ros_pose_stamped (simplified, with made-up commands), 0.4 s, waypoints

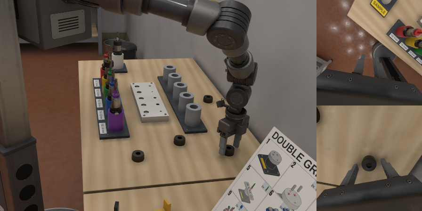R 412 -567 24, 0 0 -100, 99 -13 0, 66. L 380 336 262, 0 0 -100, -20 -98 0, 25. Base. Camera -554 -1063 738, 67 58 -47, 68 -73 6
right_pose: {position: {x: 0.4117, y: -0.5671, z: 0.0239}, orientation: {x: -0.750, y: -0.661, z: -0.001, w: 0.001}}
right_gripper: {position: 0.0664}
left_pose: {position: {x: 0.3803, y: 0.3359, z: 0.2621}, orientation: {x: -0.995, y: 0.101, z: 0.000, w: 0.002}}
left_gripper: {position: 0.0248}
base: {forward: 0.0000, left: 0.0000, turn_left: 0.000}

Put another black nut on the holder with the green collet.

right_pose: {position: {x: 0.4117, y: -0.5671, z: 0.0159}, orientation: {x: -0.749, y: -0.662, z: -0.003, w: -0.003}}
right_gripper: {position: 0.0084}
left_pose: {position: {x: 0.3800, y: 0.3364, z: 0.2614}, orientation: {x: -0.995, y: 0.100, z: -0.001, w: 0.000}}
